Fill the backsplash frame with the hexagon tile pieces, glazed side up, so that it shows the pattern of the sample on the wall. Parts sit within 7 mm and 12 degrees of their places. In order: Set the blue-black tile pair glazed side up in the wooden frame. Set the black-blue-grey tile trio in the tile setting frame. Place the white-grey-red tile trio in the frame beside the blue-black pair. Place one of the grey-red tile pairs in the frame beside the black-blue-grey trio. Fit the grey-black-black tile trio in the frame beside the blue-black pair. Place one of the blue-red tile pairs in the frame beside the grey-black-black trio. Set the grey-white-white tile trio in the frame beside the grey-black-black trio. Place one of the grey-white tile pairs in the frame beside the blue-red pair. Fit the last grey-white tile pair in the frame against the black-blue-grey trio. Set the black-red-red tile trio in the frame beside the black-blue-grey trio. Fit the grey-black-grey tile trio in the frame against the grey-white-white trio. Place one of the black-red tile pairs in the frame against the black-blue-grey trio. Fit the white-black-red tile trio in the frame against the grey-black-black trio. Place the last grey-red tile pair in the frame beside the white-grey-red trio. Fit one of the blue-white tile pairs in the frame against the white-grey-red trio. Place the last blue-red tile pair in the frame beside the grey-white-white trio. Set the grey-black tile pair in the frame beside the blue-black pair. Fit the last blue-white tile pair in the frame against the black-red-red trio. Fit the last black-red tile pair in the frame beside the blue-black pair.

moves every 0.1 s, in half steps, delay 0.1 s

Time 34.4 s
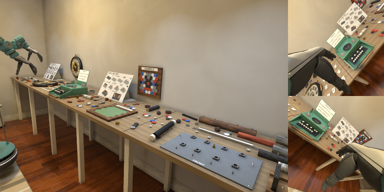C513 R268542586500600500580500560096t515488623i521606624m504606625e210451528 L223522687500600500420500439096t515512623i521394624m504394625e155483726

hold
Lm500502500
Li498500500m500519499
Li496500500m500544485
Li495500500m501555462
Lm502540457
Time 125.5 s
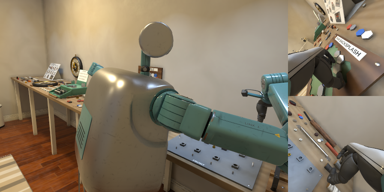C513 R628564424502600504556496583023t517521606i516573607m506544574e596551341 L460607571492600498570504429023t517480607i517427608m506457569e423525530

L553418487497526503500m500499503
L582418477497542503500
L611440469499556504500m500500501
L631464462499566504500m500500501
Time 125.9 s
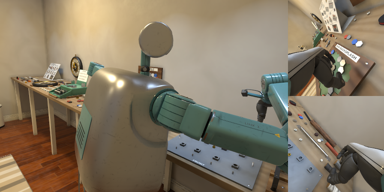C513 R628564424502600504556496583023t517521606i516573607m506544574e596551341 L474589568489599498552504414023t517479606i516427608m506456573e424525531

L643484456499572502500
L644496452499572497500
L645500450500570496500
L644502448500568496500
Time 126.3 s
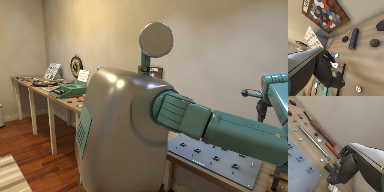C513 R628564424502600504556496583023t517521606i516573607m506544574e596551341 L504586558489599504502504400023t517479606i516427608m506456574e439536541

L643502445500568496500
L641500444500568496500e592544522
L642500442497566497500e595538516
L640500440497564497500e598532509
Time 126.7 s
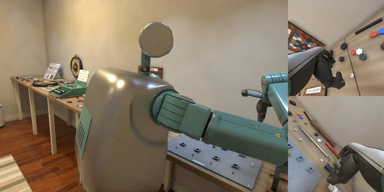C513 R628564424502600504556496583023t517521606i516573607m506544574e596551341 L531586548493599508460504409023t517479606i516427608m506456574e454545546

L640502435497564497500e601528502
L638502435498564495500
L635502431497562497500
L636502429497560497500
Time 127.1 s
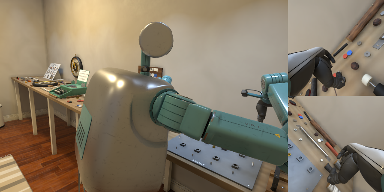C513 R628564424502600504556496583023t517521606i516573607m506544574e596551341 L561586535498600508422504437023t517479606i516427608m506456574e476551546

L635502427495558496500
L634502424494556498500
L633502422496556499500e608498451
L632502419496554499500e608492440
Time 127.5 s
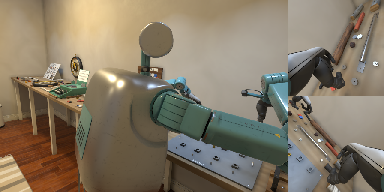C513 R628564424502600504556496583023t517521606i516573607m506544574e596551341 L590586519502600505403503476023t517479606i516427608m506456574e500555540

L628504418496552499500e607490427
L623510418496550499500
L609526427496542499500
L589544439496534499500
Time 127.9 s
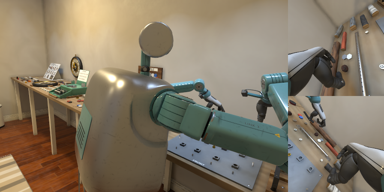C513 R628564424502600504556496583023t517521606i516573607m506544574e596551341 L617586501503600501401503515023t517479606i516427608m506456574e524552524

L565560457497524497500
L540570475499514497500
L519560490
L507538499
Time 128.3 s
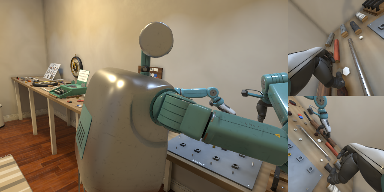C513 R628564424502600504556496583023t517521606i516573607m506544574e596551341 L631598490504600499406504534023t517479606i516427608m506456574e537553505

L501516503
L499506502500500500500
hold
hold
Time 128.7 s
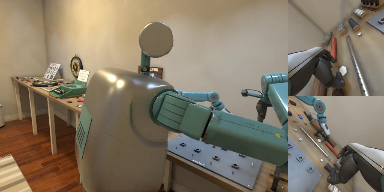C513 R628564424502600504556496583023t517521606i516573607m506544574e596551341 L632603490504600499406504535023t517479606i516427608m506456574e537555503

hold
L501512503
L500524504
L499532504
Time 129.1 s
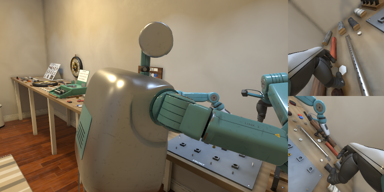C513 R628564424502600504556496583023t517521606i516573607m506544574e596551341 L632604490504600499406504535023t517479606i516427608m506456574e537555502

L499534502
L500528500
L500522500t500497500i500503499
L500512500t500495500i500505499
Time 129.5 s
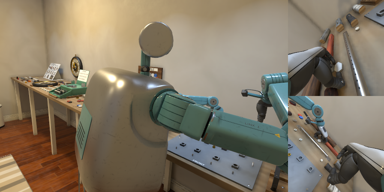C513 R628564424502600504556496583023t517521606i516573607m506544574e596551341 L632611491504600499406504535023t517479606i516427608m506456574e537558501

L500506500i501505500
Lt500497500i500505500
Lt500502500i500501500
Lt500498499i501503498m500500499
Lt500494498i501507497m500500497
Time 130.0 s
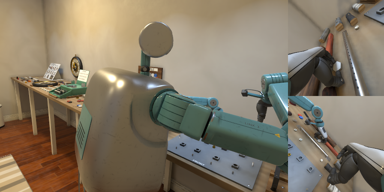C513 R628564424502600504556495583023t517521606i516573607m506544574e596551341 L632612491504600499406504535017t517476606i517432608m506456574e538558500

Lt501490497i502509496
Li501508497m500500497
Lt501489497i501510497m500500497
Lm500500497
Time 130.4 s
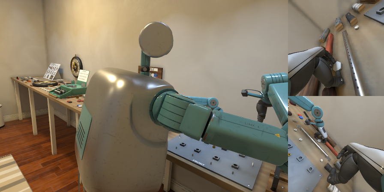C513 R628564424502600504556496583023t517521606i516573607m506544574e596551341 L632612491504600499406504535016t517475606i518433607m506456571e538558500

L500496500i502511496m500500497
L500490500t501489496m500500497
L499478502498502499500
L497452501m500500497
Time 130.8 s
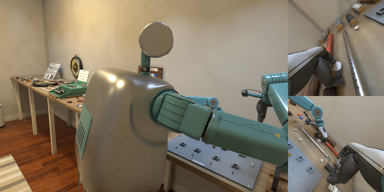C513 R628564424502600504556496583023t517521606i516573607m506544574e596551341 L632611491504600499406504535016t517475607i517433608m506456567e538558500

L493428501500506500500
L475424503500520500500
L454436507500536500500m500499498e477482553
L426462511500556500500
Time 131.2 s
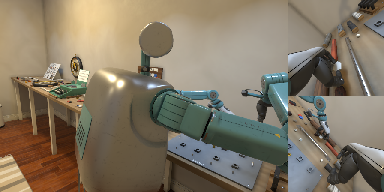C513 R628564424502600504556495583023t517521606i516573607m506544574e596551341 L630598491504600498409505541016t517475607i517433608m506456564e536554506

L406484514499572502500
L393498515499582502500
L386500515499588502500
L384500516499590502500
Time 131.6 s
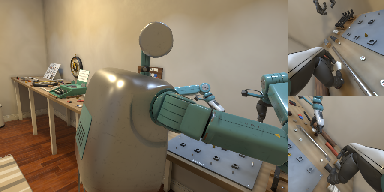C513 R628564424502600504556495583023t517521606i516573607m506544574e596551341 L612593494503600497438504579016t517475607i517433608m506455563e528556518

L384502516499590502500
L386502515499588502500e474502526
L389502514499584502500
L407502512499572504500
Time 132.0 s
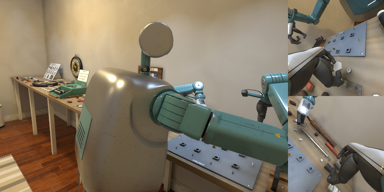C513 R628564424502600504556495583023t517521606i516573607m506544574e596551341 L587593497501600496498504600016t517475607i517433608m506455563e521558524

L427502510499556504500e482490519
L455502506499536502500e487482516
L475500503499518502500e494486510
L492500499499508502500e499494504
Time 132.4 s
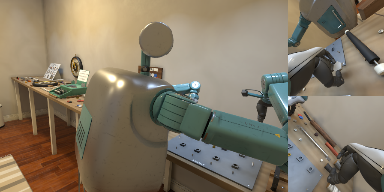C513 R628564424502600504556495583023t517521606i516573607m506544574e596551341 L571593499499600496538504592016t517475607i517433608m506455563e517556529

L498502499
hold
hold
B500501500
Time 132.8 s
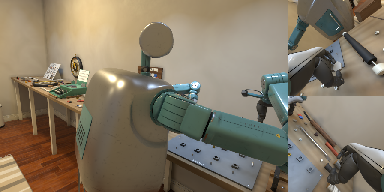C513 R628564424502600504556496583023t517521606i516573607m506544574e596551341 L570593499498600496542504591016t517475607i517433608m506455563e516556529

B498504501
B496510502
B493518504
B491526505
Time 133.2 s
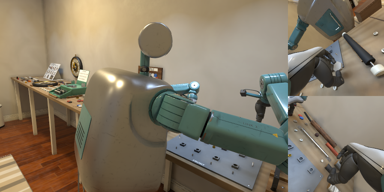C513 R627564426502600504556495583023t517521606i516573607m506544574e595551343 L568593500498600496541504591016t517475607i517433608m506455563e515556531

B488533506
B485539508
B483544509
B481549510
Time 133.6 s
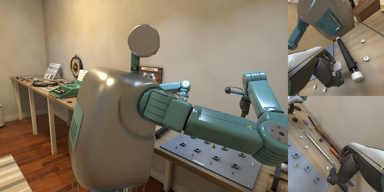C513 R615564439502600504554496584023t517521606i516573607m506544574e585551355 L556593512498600496540504592016t517475607i517433608m506455563e501556542

B480554511
B478558512
B477561513
B476563513
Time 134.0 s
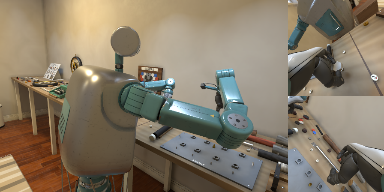C513 R595564460502600504551496586023t517521606i516573607m506544574e568551375 L533593532498600496537504593016t517475607i517433608m506455563e478556559

B475564513
B475565513
B475565514
B476563513
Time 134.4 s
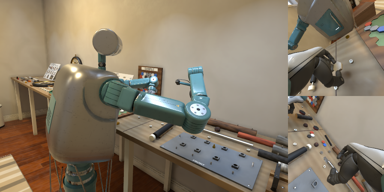C513 R570564485502600504548496588023t517521606i516573607m506544574e546551399 L505593554499600496533504594016t517475607i517433608m506455563e448556579

B477561513
B478558512
B479555511
B480550510
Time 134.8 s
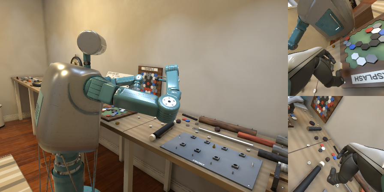C513 R544564509502600504544496590023t517521606i516573607m506544574e524551422 L477593575499600496529504596016t517475607i517433608m506455563e419556598

B483545509
B485540508
L502500501 B487534507
B490527506
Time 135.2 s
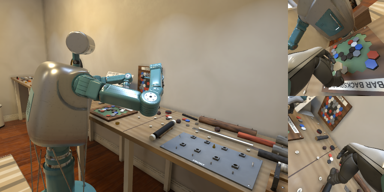C513 R525564525502600504542496591023t517521606i516573607m506544574e507551438 L455593589499600496526504596016t517475607i517433608m506455563e397556611

B493519504
B496512503
hold
hold
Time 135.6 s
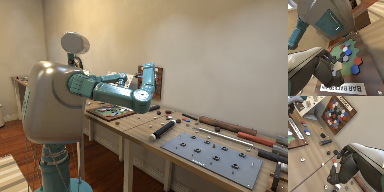C513 R515564533502600504540496591023t517521606i516573607m506544574e499551445 L445593596499600496525504597016t517475607i517433608m506455563e387556616

hold
hold
hold
hold
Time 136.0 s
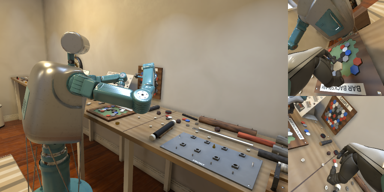C513 R516564532502600504540496591023t517521606i516573607m506544574e499551445 L445593596499600496525504597016t517475607i517433608m506455563e387556616

hold
L501508498
L500520496
L500540496
L500552496
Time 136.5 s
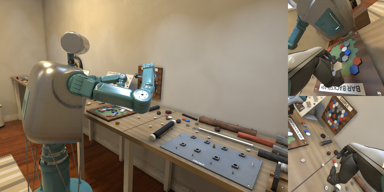C513 R516564533502600504540496591023t517521606i516573607m506544574e499551445 L445595596499600496525504597016t517475607i517433608m506455563e387557616

L501544496
L501528498t502489495i501510496
hold
hold
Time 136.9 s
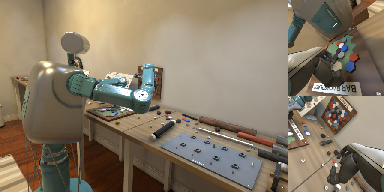C513 R516564533502600504540496591023t517521606i516573607m506544574e499551445 L445604595499600496525504597016t517475607i517433608m506455563e386561615

L500500500
hold
hold
L500502500500502500500
L503506499
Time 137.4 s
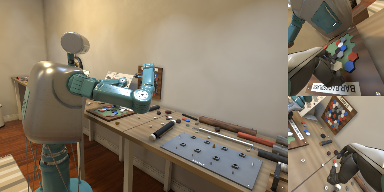C513 R516564533502600504540496591023t517521606i516573607m506544574e499551445 L445604595499600496525504597016t519475607i517433608m506455563e386561615

L503510499500502500500
L500512500
L499510502
L499506502
